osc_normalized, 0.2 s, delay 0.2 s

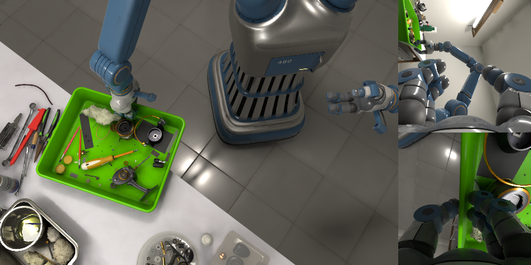R 299 -553 55, 0 -1 -100, 90 -43 0, 6, tips 0 -15 115, 15 14 118, -15 14 118. L 429 -11 213, 0 -94 34, 16 34 93, 50, tips 0 37 116, 15 -35 117, -15 -35 117. Camera 687 -402 901, -31 4 -95, 14 99 0

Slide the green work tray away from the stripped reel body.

[0.000, 0.000, 0.000, 0.000, 0.000, 0.000, 0.59, 0.000, -0.002, 0.004, 0.000, 0.000, 0.000, 0.000, 0.000, 0.000, 0.000, 0.000, 0.000, 0.000, 0.000, 0.000, 0.12, 0.000, 0.000, 0.000, 0.000, 0.000, 0.000, 0.000, 0.000, 0.000]
